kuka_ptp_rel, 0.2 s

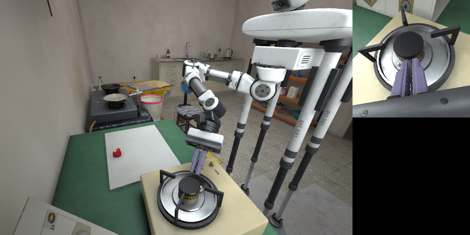R joints 58 98 -98 136 -137 43 64, 712 161 129, 63 49 -60, 62 -79 0, 6. Torso joints 608. Base. Camera 937 440 471, -43 -79 -44, -88 47 3

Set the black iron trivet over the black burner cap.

PTP_REL {A1 -0.17, A2 0.25, A3 -0.06, A4 -0.15, A5 0.55, A6 -0.01, A7 -0.12}
GRIP(18.9)
